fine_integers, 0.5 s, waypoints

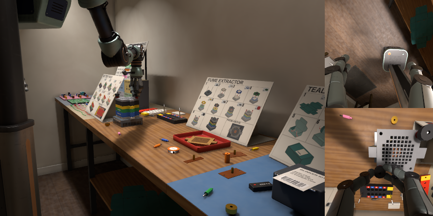R 570 -286 178, 0 0 -100, 72 69 0, 17, tips 0 -17 145, 12 17 146, -12 17 146. L 367 309 222, 0 0 -100, 0 -100 0, 126, tips 0 75 145, 12 -74 147, -12 -74 147. Base. Camera -796 -615 350, 97 13 -18, 14 -99 0
57000,-28551,17850,-12375,-28833,46,1675,0,-1698,14492,1151,1679,14599,-1151,1696,14588,36685,30906,22164,31406,-2,-28,12610,0,7514,14544,1151,-7410,14653,-1151,-7410,14652,0,0,0

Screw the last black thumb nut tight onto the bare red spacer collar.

56965,-28409,17854,-26109,-17501,2,129,0,-499,13994,1152,773,14299,-1152,896,14388,36720,30902,22149,31408,-1,-16,12610,0,7515,14544,1151,-7410,14652,-1152,-7410,14652,-1,23,0
